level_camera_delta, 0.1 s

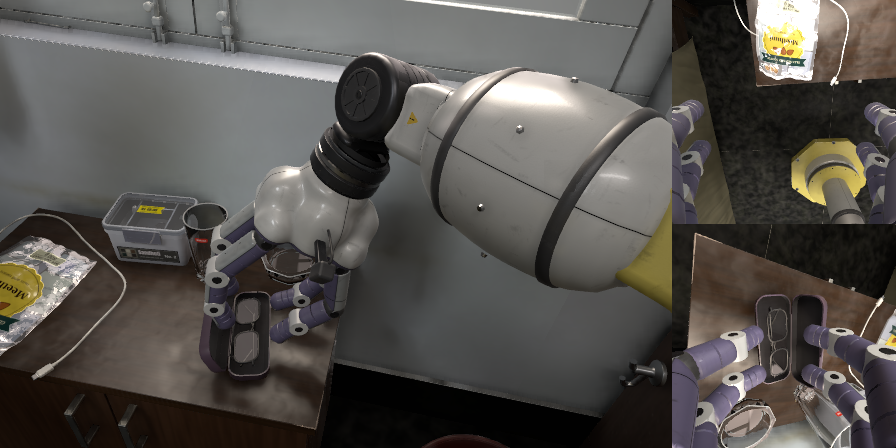R -76 507 447, -43 90 -4, -90 -43 -9, 51, tips 29 -38 235, 29 38 235, -29 37 235, -29 -38 234. L -500 297 378, 0 100 0, 97 0 -24, 202, tips 29 117 235, 29 -117 235, -29 -117 235, -29 117 235. Camera 575, 4 62 78, 100 -7 0

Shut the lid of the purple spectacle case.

R502490500500499501553t500472500i500529500m500529500r500472500 L500500500
